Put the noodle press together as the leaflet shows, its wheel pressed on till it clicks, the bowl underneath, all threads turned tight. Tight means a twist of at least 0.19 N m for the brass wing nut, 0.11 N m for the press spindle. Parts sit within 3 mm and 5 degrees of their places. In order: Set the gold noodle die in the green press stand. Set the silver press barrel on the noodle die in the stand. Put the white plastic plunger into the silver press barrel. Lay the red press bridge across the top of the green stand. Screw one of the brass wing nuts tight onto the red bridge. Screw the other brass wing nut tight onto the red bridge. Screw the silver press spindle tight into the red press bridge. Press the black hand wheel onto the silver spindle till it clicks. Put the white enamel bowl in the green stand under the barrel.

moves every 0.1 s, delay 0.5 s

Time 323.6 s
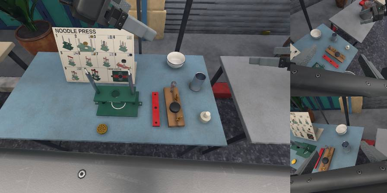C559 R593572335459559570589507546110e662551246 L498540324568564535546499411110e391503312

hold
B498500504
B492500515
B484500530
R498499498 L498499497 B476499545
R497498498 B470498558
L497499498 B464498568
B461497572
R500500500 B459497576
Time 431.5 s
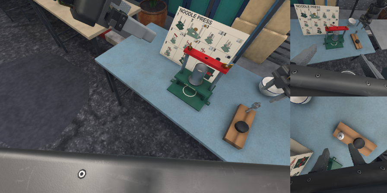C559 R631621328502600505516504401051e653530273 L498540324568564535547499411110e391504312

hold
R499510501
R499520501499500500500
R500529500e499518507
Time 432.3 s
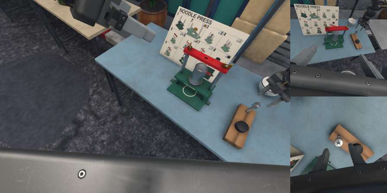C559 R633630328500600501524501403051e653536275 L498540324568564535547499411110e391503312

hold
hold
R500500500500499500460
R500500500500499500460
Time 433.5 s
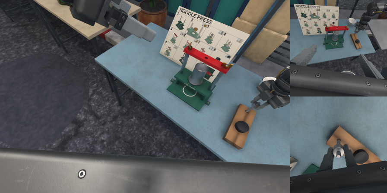C559 R633643328501600500525499403027e652543279 L498540324568564535547499411110e391503312

R500487500
R499474501500499500500
R493463507500494500500
R486461513500488500500
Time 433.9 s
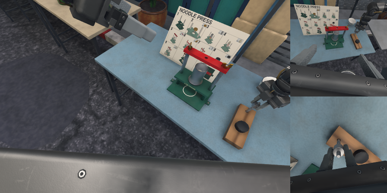C559 R633643328500600500525500403027e653543279 L498540324568564535546499411110e391503312

R479458520500482500500
R474457525500480500500
R472457527500478500500
R471458527500478500500e478468526
R472460525500478500500e477467524
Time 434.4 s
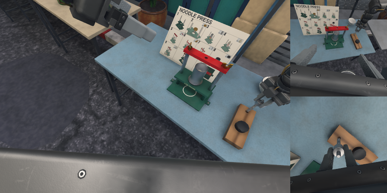C559 R633636328500600500527500404027e653540277 L498540324568564535546499411110e391503312

R472461524500479500500e476469522
R472464522500479500500e475470520
R472464522501478500500e472467518
R473465522501478500500e472469517
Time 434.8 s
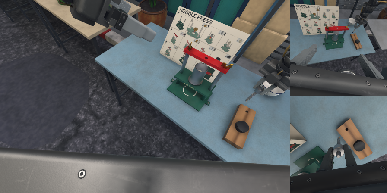C559 R624620337500600500550500413027e648532284 L498540324568564535547499411110e391503312

R473466521500478500500e472474516
R472466519500479500500e472477516
R472468519500479500500e471478515
R471469518500479500500e469477513
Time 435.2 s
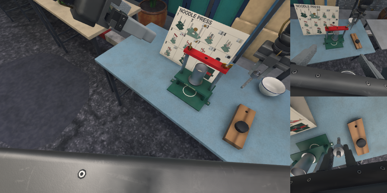C559 R612604347500600500575500434027e636517295 L498541324568564535547499411110e391503312

R471470517500478500500e465473511
R471470516500478500500e464473509
R471471515501478500500e466477508
R470473514501479500500e468482508
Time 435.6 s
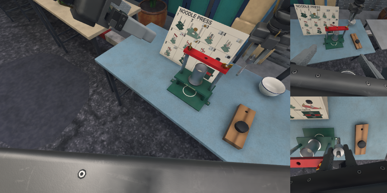C559 R603593354500600500589500454027e628510299 L498541324568564535547499411110e391504312

R469475513500478500500e467484508
R469478510500479500500e468485507
R468481507500478500500
R469487503500479500500
